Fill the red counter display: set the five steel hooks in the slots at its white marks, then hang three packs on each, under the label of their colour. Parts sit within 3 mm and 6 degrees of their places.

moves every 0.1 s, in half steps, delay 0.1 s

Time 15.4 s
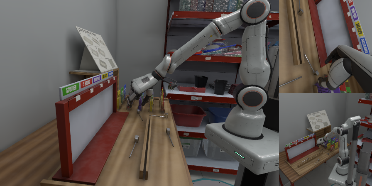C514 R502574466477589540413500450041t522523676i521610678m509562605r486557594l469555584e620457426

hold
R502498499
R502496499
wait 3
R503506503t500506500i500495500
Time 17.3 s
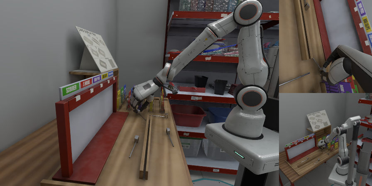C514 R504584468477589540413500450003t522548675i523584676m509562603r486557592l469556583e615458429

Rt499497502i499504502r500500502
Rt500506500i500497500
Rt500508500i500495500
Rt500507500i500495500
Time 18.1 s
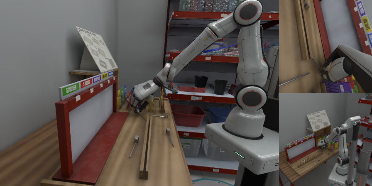C514 R504584468477589540413500450000t521551677i523584679m509562605r486557594l469555584e615458429

Rt501505498i501495498m500500499r500500499l501500499
Rt501510496i501491496m500499495r500500496l501501496
Rt502513495i502488496
Rt501512496m500500495r500500496l501501496
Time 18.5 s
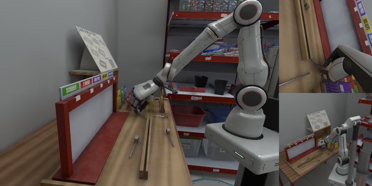C514 R504584468477589540413500450000t521553676i523582677m509561602r486557591l470556581e615458429

Rm500500495r500500496l501501497
Rr500500496l501501497
Rm500500496r500501496l500501497
R500498500m500500496r500501496l500501497
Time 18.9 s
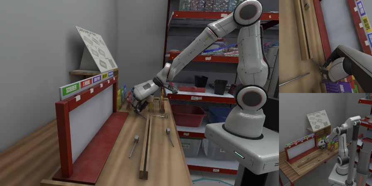C514 R504584468477589540413500450000t521553676i523582678m509562597r486557586l470557577e615458429

R500492500
R502482499m500500496r499501496l500501497
R502460499500498500500m500500496l500501497
R498440501499496498500
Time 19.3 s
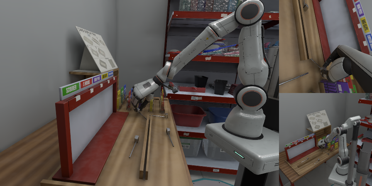C514 R504579468477589540414500450000t521553676i523582678m509562592r486559582l469559574e618457428

R491418499497488499500m500501497r500502498
R484404497495478498500
R473398495492466494500
R461398491489458493500
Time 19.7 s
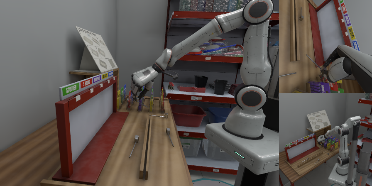C514 R499556467471590531426499433000t521553676i523582678m509563589r486560580l469559573e622457426

R452398483489454493500
R446402479489454493500
R442406474488454491500
R441414472490456491500t503511497m500501500r499501499
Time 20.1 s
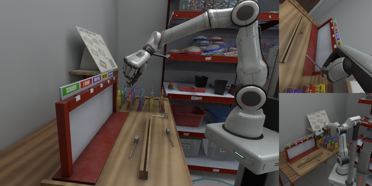C514 R488538461468593516450498413000t521553676i523582678m509563589r486560580l469559573e609460433

R443430471493460492500
R446444473493464492500
R447456476493464492500
R451474481494466494500
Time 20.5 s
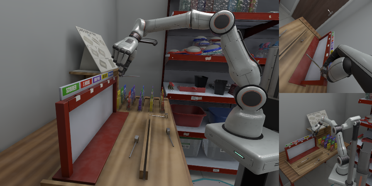C514 R477524455471596503477497403000t522553676i523582678m509564589r485561580l469559572e590469441

R459494487494470494500
R474506492496480495500
R483510495497490499500
hold
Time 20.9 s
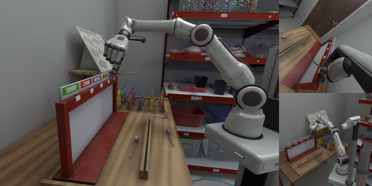C514 R470525453474597497493495400000t522553676i523582678m509564589r485561580l469559572e576480446

hold
hold
hold
R502500499
R500500500499500498500
